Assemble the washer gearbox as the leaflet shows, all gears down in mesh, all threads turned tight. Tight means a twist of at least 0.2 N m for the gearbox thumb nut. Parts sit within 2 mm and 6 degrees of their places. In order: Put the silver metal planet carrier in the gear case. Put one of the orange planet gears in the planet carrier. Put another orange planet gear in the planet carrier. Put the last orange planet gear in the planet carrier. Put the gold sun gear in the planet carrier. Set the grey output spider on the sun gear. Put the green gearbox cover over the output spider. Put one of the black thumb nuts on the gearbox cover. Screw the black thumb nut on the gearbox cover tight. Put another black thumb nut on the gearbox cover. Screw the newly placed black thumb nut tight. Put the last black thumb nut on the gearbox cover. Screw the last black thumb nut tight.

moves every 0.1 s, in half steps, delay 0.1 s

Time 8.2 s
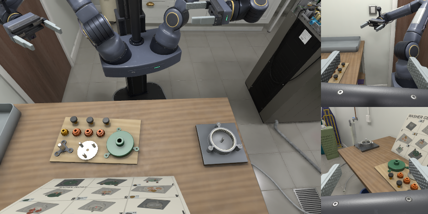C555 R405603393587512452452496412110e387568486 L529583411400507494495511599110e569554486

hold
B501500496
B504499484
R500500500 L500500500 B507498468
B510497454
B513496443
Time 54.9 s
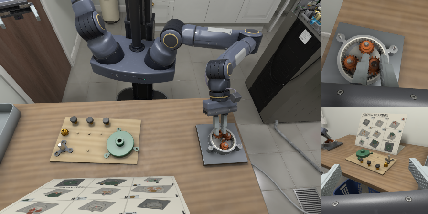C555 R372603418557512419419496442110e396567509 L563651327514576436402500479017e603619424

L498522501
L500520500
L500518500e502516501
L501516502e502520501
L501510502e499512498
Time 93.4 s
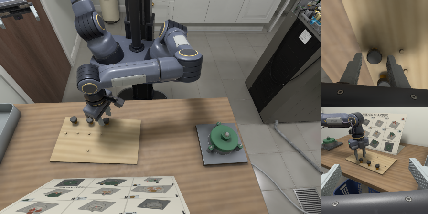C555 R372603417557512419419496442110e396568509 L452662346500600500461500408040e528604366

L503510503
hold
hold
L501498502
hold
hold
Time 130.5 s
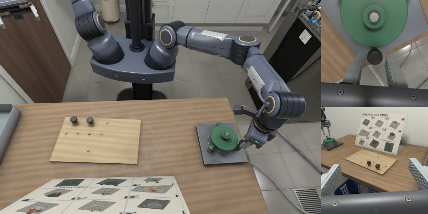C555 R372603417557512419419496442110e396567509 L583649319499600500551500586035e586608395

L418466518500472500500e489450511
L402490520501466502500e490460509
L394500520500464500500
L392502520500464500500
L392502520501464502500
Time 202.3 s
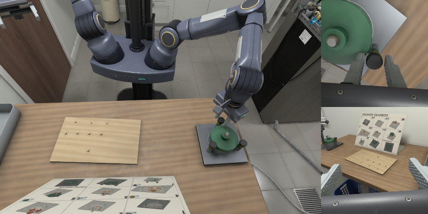C555 R372603418557512419419496442110e396567509 L567653343500600500437500577032e589586417

L500498500500392500500
L500498500498392501500
L501500502498392501500
L499500502500388500500e484478500
L499498502500388500500
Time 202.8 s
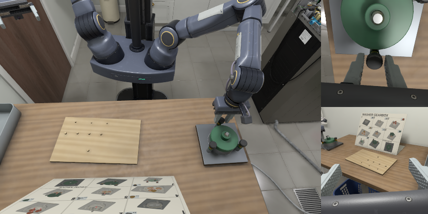C555 R372603418557512419419496442110e396568509 L567653342500600500401499486032e584579418

L501498502500390500500
L500498500500392500500
L500498500500392500500
L501498502500398500468e487488497
L501500502500436500500
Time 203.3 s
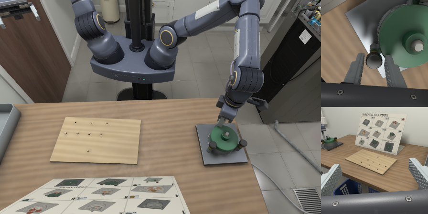C555 R372603418557512419419496442110e396567509 L567653342500600500462500408032e579573417

L501500502500476500500
hold
L500498500500506500500
L500498500500546500500
L500498500500588500500
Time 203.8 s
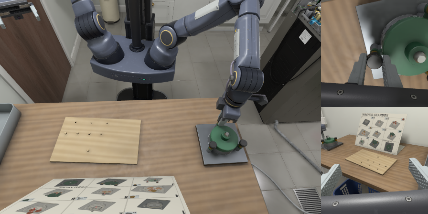C555 R372603418557512419419496442110e396567509 L567653343500600500476500403024e578572417

L500498500500608500500
L500498500500610500500
L500498500500610500500e523524500
L500498500500610500500
L500498500500610500500
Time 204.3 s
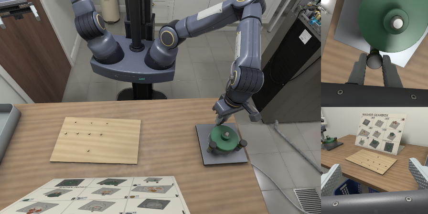C555 R372603418557512419419496442110e396567509 L567653343500600500405500469024e583577417

L500498500500612500500
L498498501500610500500
L498498501500610500500e520530499
L498498501500610500500
L500498500500612500500
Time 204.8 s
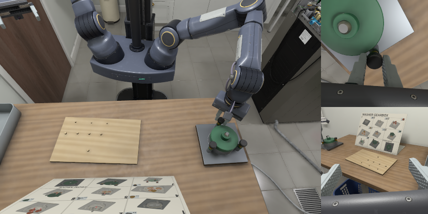C555 R372603418557512419419496442110e396567509 L568653343500600500426500567024e588584417

L500498500500610500500
L500498500500608500500
L498498501500612500500e516530498
L498498501500612500500
L498498501500610500500
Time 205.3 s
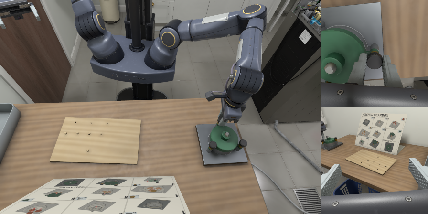C555 R372603418557512419419496442110e396567509 L568653343500600500521500598024e592591417

L498498501500602500500
L500498500500564500500
L500498500500524500500
hold
hold
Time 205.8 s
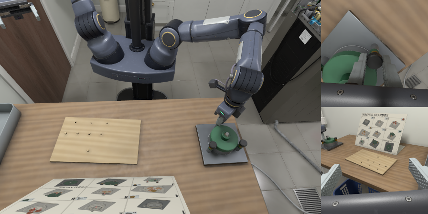C555 R372603418557512419419496442110e396567509 L568653343500600500572500569024e594595416

L498498501500500500510
L498498501500490500508
L498498501500452500500e496492501
L500498500500412500500
L500498500500394500500
L501498502500390500500
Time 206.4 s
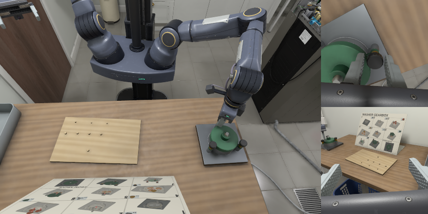C555 R372603418557512419419496442110e396567509 L567653342500600500536500593032e593593416

L501498502500388500500e489478505
L499498502500390500500
L500500500500388500500
L501498502498392501500
L501498502498392501500
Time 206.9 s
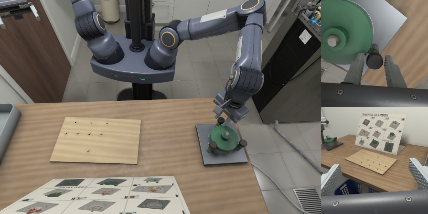C555 R372603418557512419419496442110e396568509 L567653342500600500437500578032e589586417

L499498502500390500500e485478500
L498500501500390500500
L500500500500392500500
L501498502500392500500
L500498500500392500500
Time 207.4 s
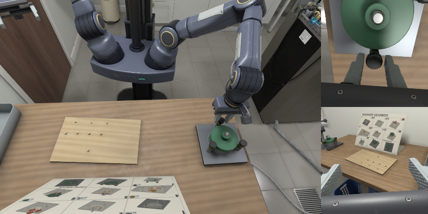C555 R372603418557512419419496442110e396567509 L567653342500600500401500485032e585579417

L501498502500390500500e485482498
L500498500500396500468
L501500502500438500500
L500498500500476500500
L501498502
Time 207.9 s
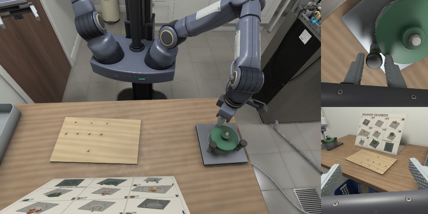C555 R372603418557512419419496442110e396567509 L567653342500600500442500419029e580575417

L498498501500506500500
L498498501500546500500
L498498501500588500500
L500498500500608500500
L500498500500612500500e521526503
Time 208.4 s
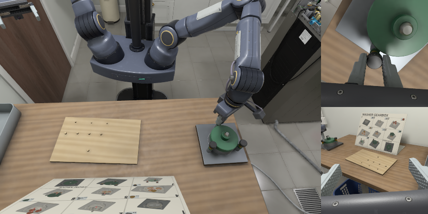C555 R372603418557512419419496442110e396567509 L568653343500600500414500450024e582576417

L500498500500612500500
L500498500500610500500
L498498501500610500500
L498498501500608500500e521528501
L500498500500610500500
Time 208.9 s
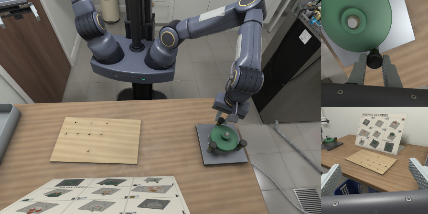C555 R372603418557512419419496442110e396567509 L567653343500600500413500550024e587582417

L500498500500612500500
L500498500500608500500
L500498500500610500500
L500498500500612500500
L500498500501614502500e515532496
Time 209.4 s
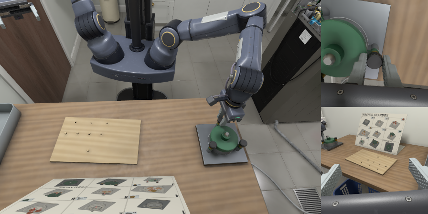C555 R372603418557512419419496442110e396567509 L567653343500600500499500600024e591589417

L500498500501610502500
L500498500500602500500
L500498500500562500500
L500498500500524500500
hold
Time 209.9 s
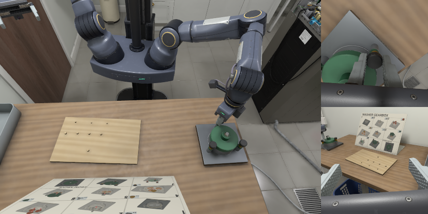C555 R372603418557512419419496442110e396567509 L568653343500600500572500569024e594596416

hold
L500498500500498500510
L500498500500490500508
L500498500500452500500
L498498501500410500500e493484504
L499500502500392500500
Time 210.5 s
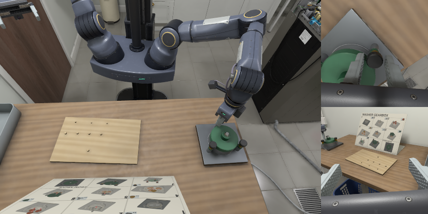C555 R372603418557512419419496442110e396567509 L568653342500600500561500579034e594595416

L501500502500390500500
L501498502500392500500
L500498500500390500500
L498498501500390500500e488478501
L499498502500390500500
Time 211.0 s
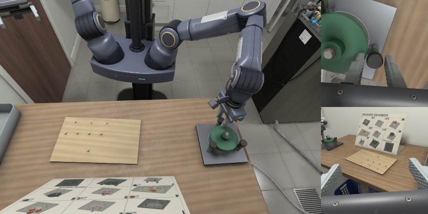C555 R372603418557512419419496442110e396568509 L567653342500600500464500593032e590588417

L501498502500390500500
L501500502500392500500
L500498500500390500500
L500498500500392500500e484478500
L501498502500392500500
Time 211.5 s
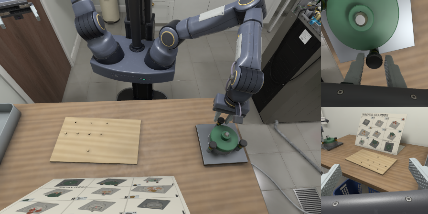C555 R372603418557512419419496442110e396567509 L567653342499600500401499516032e585581417

L501500502500388500500
L499500502500390500500
L498498501500398500468e485484498
L500498500500438500500
L502498499499476498500
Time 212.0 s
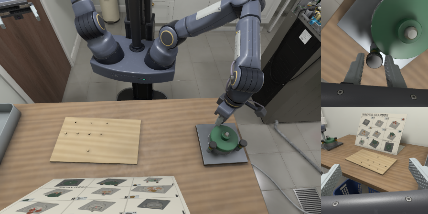C555 R372603418557512419419496442110e396567509 L567653343499600500434499425032e581575417

hold
L500498500500506500500
L500498500500546500500
L500498500500588500500
L500498500500606500500
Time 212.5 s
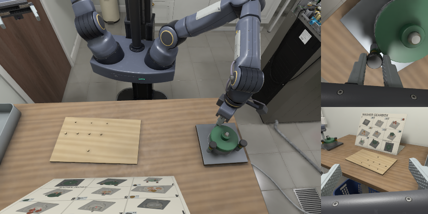C555 R372603418557512419419496442110e396567509 L567653343500600500431500427025e581575417

L500498500500610500500e521524501
L500498500500610500500
L500498500500610500500
L498498501500612500500
L498498501500610500500e521530501
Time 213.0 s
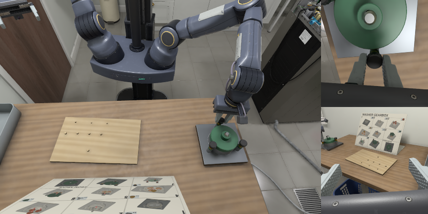C555 R372603418557512419419496442110e396567509 L568653343500600500402500521025e586581417

L498498501500612500500
L500498500498612501500
L500498500498610501500
L500498500500608500500
L498498501500612500500
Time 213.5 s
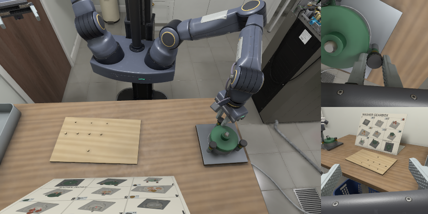C555 R372603418557512419419496442110e396567509 L568653343500600500468500595025e591588417

L498498501500610500500e515532496
L498498501500610500500
L500498500500604500500
L500498500500566500500
L498498501
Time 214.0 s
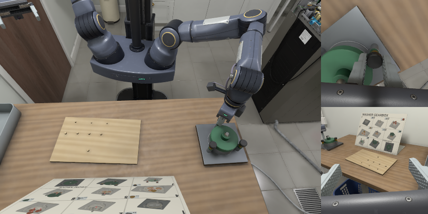C555 R372603418557512419419496442110e396567509 L568653343500600500564500577025e594596416

L498498501500506500500
hold
hold
L499498502500502500510
hold
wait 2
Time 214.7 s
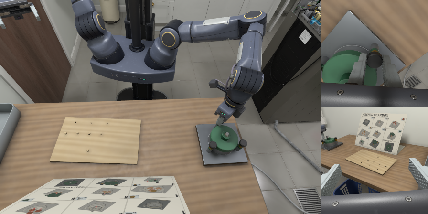C555 R372603417557512419419496442110e396567509 L568653342500600500572500569028e594596416

hold
hold
L500500500
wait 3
L501480502
L499458502
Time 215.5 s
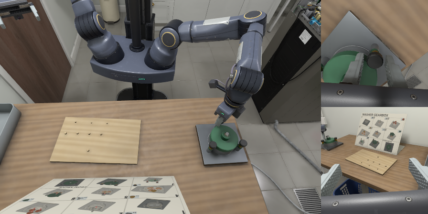C555 R372603418557512419419496442110e396567509 L567653343500600500572500569034e594596416

L496438509
L491428521
L480434542
L472446565e497464552
L467460579
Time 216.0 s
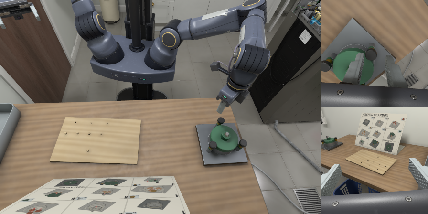C555 R372603417557512419419496442110e396567509 L564636349500600500572500569034e591588420

L466468582
L468474573
L473480561
L481484544
L490490525
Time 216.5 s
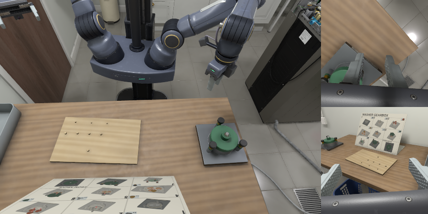C555 R372603418557512419419496442110e396567509 L556629368500600500572500569034e591580437

L495496512
hold
hold
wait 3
L502500499
hold
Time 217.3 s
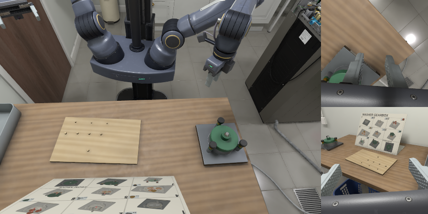C555 R372603418557512419419496442110e396567509 L555628370500600500572500569034e590579439

hold
L500500500
hold
hold
hold
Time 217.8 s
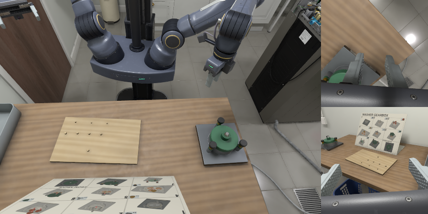C555 R372603418557512419419496442110e396567509 L556628370500600500572500569034e591579439

hold
hold
hold
hold
hold
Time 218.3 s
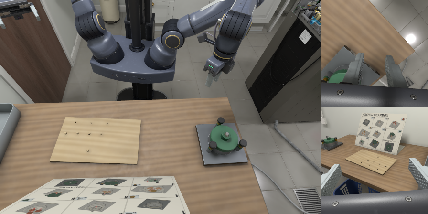C555 R372603418557512419419496442110e396567509 L556628370500600500572500569034e591579439

done
